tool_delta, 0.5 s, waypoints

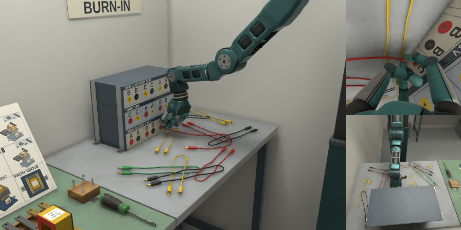R -20 554 1389, -37 89 25, -73 -45 51, 19, tips 0 30 106, 10 6 150, -11 6 150. Base. Camera 1441, 0 34 94, 100 1 0

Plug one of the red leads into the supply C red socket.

R500509504500500500501t500500499i479488484m521488484 B500500500
